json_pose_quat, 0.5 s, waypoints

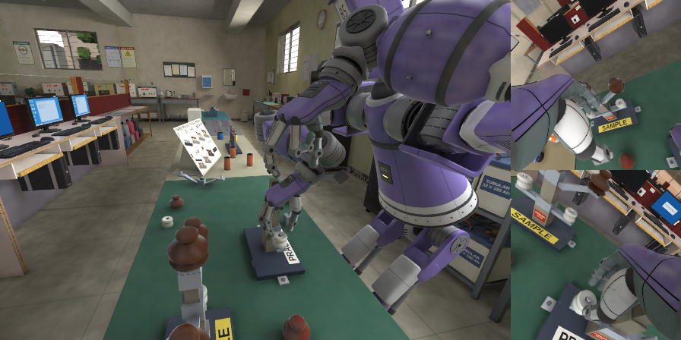R 425 122 125, 1 0 -100, 100 0 1, 32, tips 15 23 125, 24 69 126, 6 71 126, -10 42 56. L 449 239 333, 0 0 -100, -97 -26 0, 66, tips 15 -6 124, 24 -87 125, 6 -88 125, -10 -40 66. Base. Camera 596 591 456, -20 -92 -34, -98 21 2
{"right": {"position": [0.425, 0.122, 0.125], "rotation": [0.005, 0.708, 0.707, 0.003], "gripper": 0.032, "thumb": [0.015, 0.023, 0.125], "index": [0.024, 0.069, 0.126], "middle": [0.006, 0.071, 0.126], "ring": [-0.010, 0.042, 0.056]}, "left": {"position": [0.449, 0.239, 0.333], "rotation": [0.001, 0.794, -0.608, 0.000], "gripper": 0.066, "thumb": [0.015, -0.006, 0.124], "index": [0.024, -0.087, 0.125], "middle": [0.006, -0.088, 0.125], "ring": [-0.010, -0.040, 0.066]}, "base": [0.000, 0.000, 0.000]}

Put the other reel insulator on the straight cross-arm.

{"right": {"position": [0.499, 0.085, 0.172], "rotation": [0.005, 0.708, 0.707, 0.002], "gripper": 0.049, "thumb": [0.015, 0.015, 0.125], "index": [0.023, 0.079, 0.126], "middle": [0.006, 0.079, 0.126], "ring": [-0.010, 0.040, 0.065]}, "left": {"position": [0.449, 0.239, 0.332], "thumb": [0.015, -0.007, 0.124], "middle": [0.006, -0.087, 0.125], "ring": [-0.010, -0.040, 0.067]}}
